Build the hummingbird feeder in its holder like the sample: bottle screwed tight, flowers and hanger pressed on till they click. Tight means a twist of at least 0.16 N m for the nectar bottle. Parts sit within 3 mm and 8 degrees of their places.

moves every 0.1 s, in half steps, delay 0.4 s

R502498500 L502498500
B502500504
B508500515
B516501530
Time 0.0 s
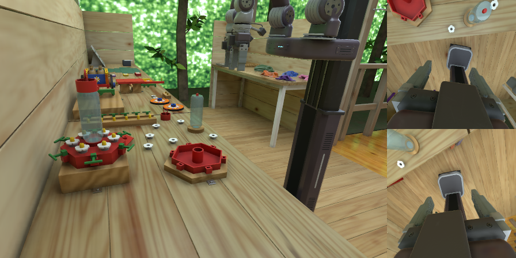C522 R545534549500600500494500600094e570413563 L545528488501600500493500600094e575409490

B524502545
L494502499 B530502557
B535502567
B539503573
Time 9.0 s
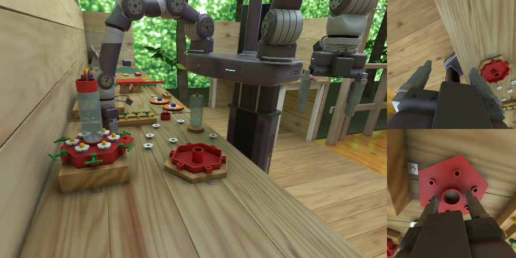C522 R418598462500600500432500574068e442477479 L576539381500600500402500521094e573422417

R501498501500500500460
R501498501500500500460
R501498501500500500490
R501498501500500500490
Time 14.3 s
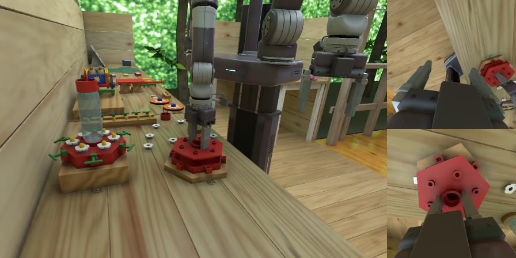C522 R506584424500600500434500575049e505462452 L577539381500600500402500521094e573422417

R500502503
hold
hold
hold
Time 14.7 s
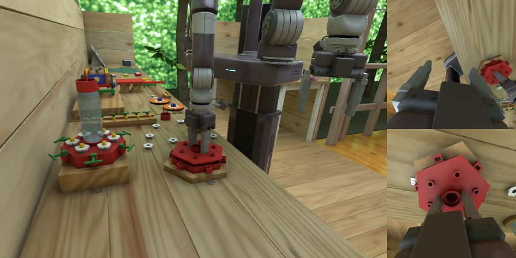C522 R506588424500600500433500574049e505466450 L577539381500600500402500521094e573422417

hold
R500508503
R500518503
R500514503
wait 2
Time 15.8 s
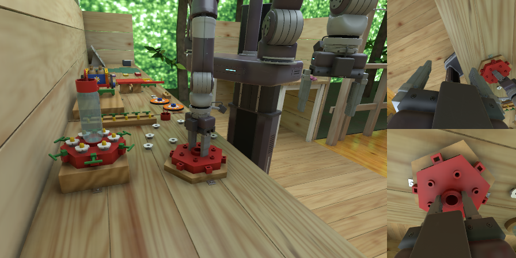C522 R506590424500600500433500574049e505468450 L577539381500600500402500521094e573422417

R500482503
R494470508500504500500
R486462518500508500500
R470464535500518500500
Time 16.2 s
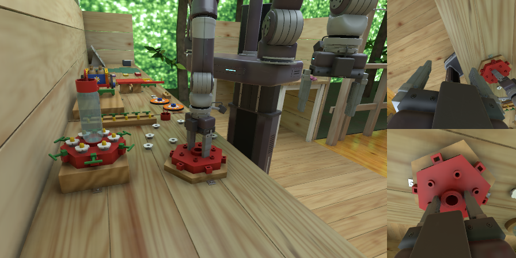C522 R506591424500600500433500574061e505468450 L577539381500600500402500521094e573422417

R450470555500528500500
R435480571500538500470
R429488579500546500500
R427494583500552500500e435480520 Le501502499
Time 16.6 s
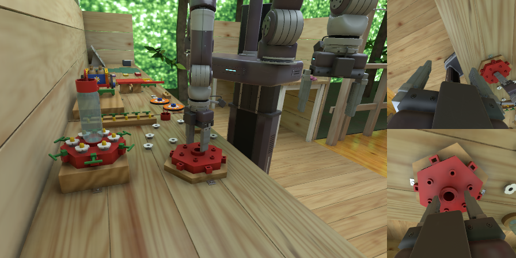C522 R504585426500600500436500577061e504464451 L577539381500600500402500521094e573422417

R427496583501556501500e430486517 Le500502500
R428498588503560500500e425490518 Le500502500
R431500591500562500500e419494526 Le500502500
R436500594500564500500
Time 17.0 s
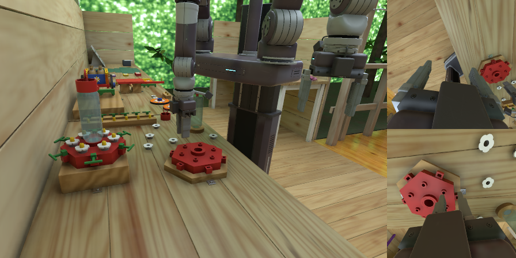C522 R491581440500600499461501592031e494456457 L577539381500600500402500521094e573422417

R440500596500566500500
R443500596501566501500
R447500597501564501500
R451500602501564501500
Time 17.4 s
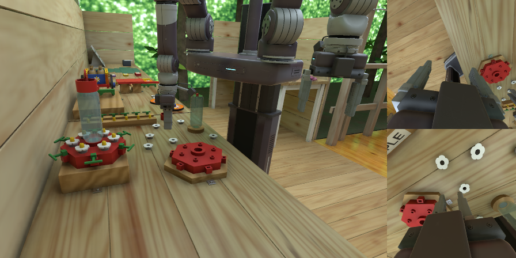C522 R476581458500600500503500600031e479454461 L577539381500600500402500521094e573423417

R456500604501562501500
R461500607501560501500
R464500607501558501500
R465502608501556501500
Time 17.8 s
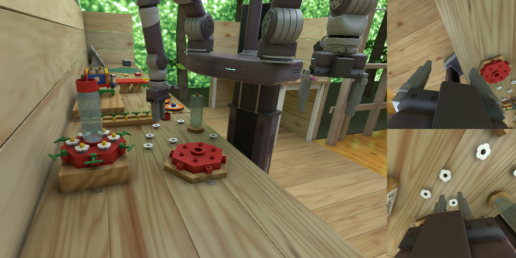C522 R464581478501600499547500588031e462454473 L577539381500600500402500521094e573423417

R465506606501552501500
R469510597503544500500
R474516585503534500500
R481522560501522501500
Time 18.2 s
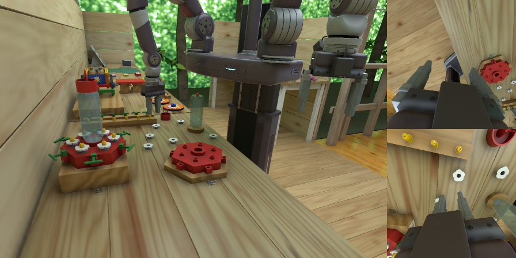C522 R456581499501600499579500561031e447455493 L576539381500600500402500521094e573423417

R490524533501512501500
R496520514
hold
hold
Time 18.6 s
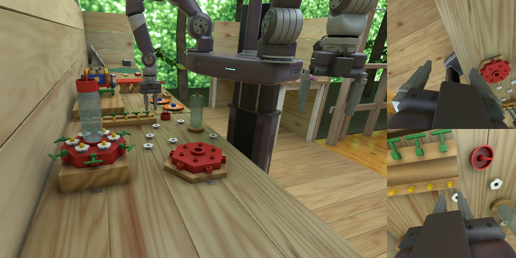C522 R450584518501600499593500536031e440457516 L576539381500600500402500521094e573423417

hold
hold
hold
hold
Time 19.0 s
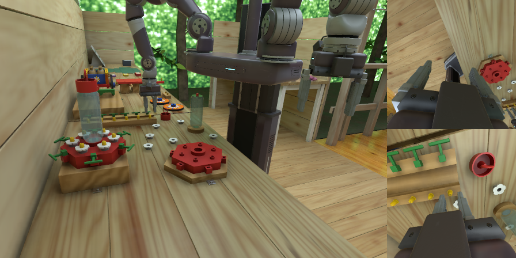C522 R449587521500600499595500533031e438461521 L576539381500600500402500521094e573423417

hold
R496514501
R493528501
R496534501
R499528501
R501516501
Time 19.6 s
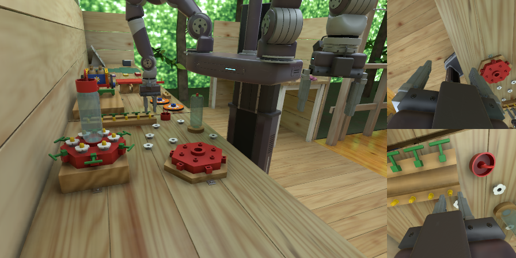C522 R449587521500600500595500533031e438461521 L576539381500600500402500521094e573423417

hold
hold
R500500500501500501470
R500500500
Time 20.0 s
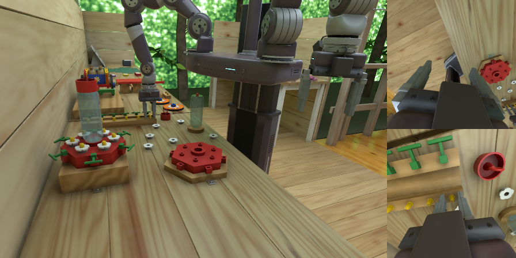C522 R448594521501600500595500533031e436467521 L576539381500600500402500521094e573423417

R500498500500500500500
hold
hold
hold
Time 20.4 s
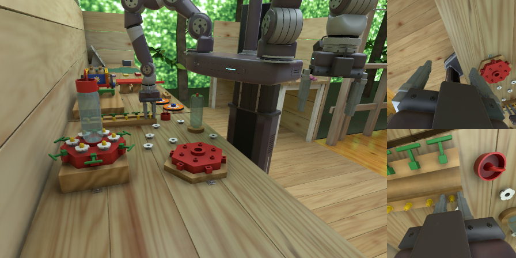C522 R448594521500600500595500533014e435468521 L577539381500600500402500521094e573423417

R501490501
R501478501
R501462501
R503450497
R508442488
